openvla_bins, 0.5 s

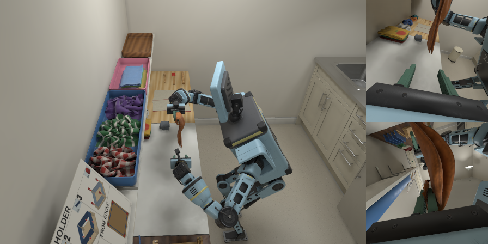R -39 -20 1572, 4 62 -78, 100 -3 3, 5. L -15 203 1556, -4 -22 97, 100 -2 4, 56. Base. Camera 1348, 2 -78 -62

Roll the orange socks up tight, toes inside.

128 127 127 128 128 128 15 127 130 131 129 127 128 129 128 128 128
